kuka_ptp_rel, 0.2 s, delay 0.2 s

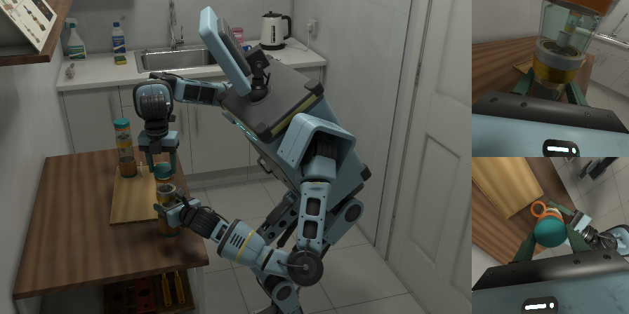R joints 140 2 -86 76 -72 102 -162, 487 45 242, -4 -5 -100, -85 53 1, 59. L joints 59 39 -40 118 -90 34 -40, 486 32 107, 29 -94 -15, -96 -29 -1, 58. Torso joints 323. Base. Camera 776 1268 939, -35 -81 -47, -91 41 -2

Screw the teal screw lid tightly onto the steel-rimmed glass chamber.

R: PTP_REL {A1 -0.14, A2 0.85, A3 0.19, A4 1.55, A5 -0.23, A6 -0.72, A7 0.67}
R: GRIP(47.9)
L: PTP_REL {A1 -0.01, A2 0.01, A3 -0.01, A4 0.05, A5 -0.05, A6 -0.01, A7 0.05}
L: GRIP(46.9)
